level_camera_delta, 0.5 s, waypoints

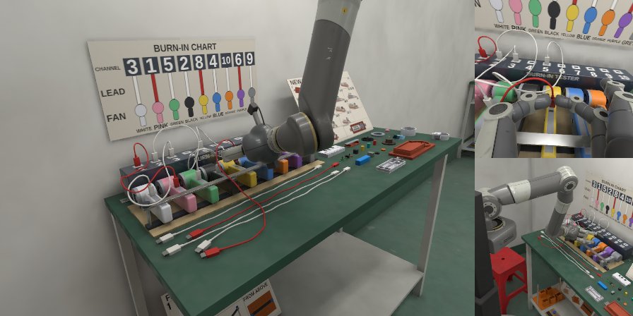R -21 238 750, -57 34 75, 78 -6 62, 5, tips 0 -17 158, 30 94 176, 0 11 160, -30 95 176. Base. Camera 341, -2 33 94, 100 7 0

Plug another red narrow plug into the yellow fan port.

R499509499500500500495t500505497i500500500m500494497r500500500 B500500500
